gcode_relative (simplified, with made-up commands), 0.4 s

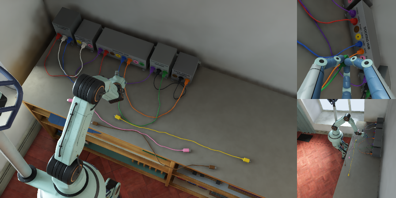R 586 33 908, 73 30 -62, 63 -67 41, 6, tips 0 -14 145, 2 2 140, -13 9 145. Base. Camera -206 -454 2512, 41 15 -90, 36 -93 0

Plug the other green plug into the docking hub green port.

G91 G1 X49.3 Y-60.0 Z-2.0 A1.5 B-1.2 C-16.0 S14.0
M100 (middle) -0.9 -0.9 -1.1
